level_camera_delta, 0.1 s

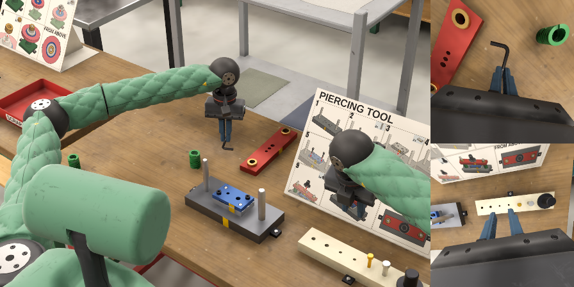R 265 963 1055, 14 96 25, 83 2 -56, 26. L -17 1097 1533, -1 100 -8, -98 0 21, 6. Camera 1149, -3 59 81, 100 4 0

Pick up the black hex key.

R456492534500497507500 L482471478482473501494
